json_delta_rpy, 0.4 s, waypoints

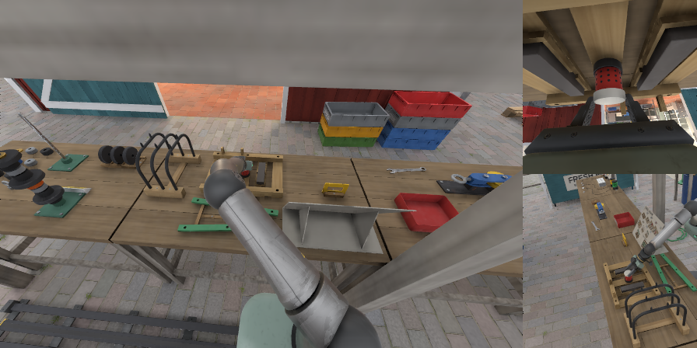R 747 312 908, 73 0 -68, 1 100 0, 56. Base. Camera 13 157 1599, 70 6 -72, 8 -100 0

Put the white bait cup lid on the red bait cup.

{"arm": {"position": {"x": 0.9, "y": 0.1, "z": -11.2}, "rotation": {"roll": -0.5, "pitch": 0.4, "yaw": 0.0}, "grip": 0.42}}
